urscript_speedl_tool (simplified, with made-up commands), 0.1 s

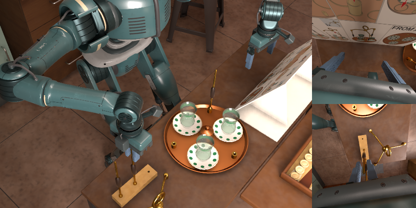R -73 929 592, -1 100 0, 77 1 -64, 18. L 372 988 1046, 0 100 1, -77 1 -64, 110. Base. Camera 1119, -1 77 64, 100 1 0

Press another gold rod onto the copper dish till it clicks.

right: speedl(in_tool([-0.002, -0.003, 0.041, 0.00, 0.00, 0.00]), a=5)
right: rq_move(213)
left: speedl(in_tool([0.000, 0.000, 0.000, 0.00, 0.00, 0.00]), a=5)
left: rq_move(0)
set_base([0.000, 0.000, 0.00])
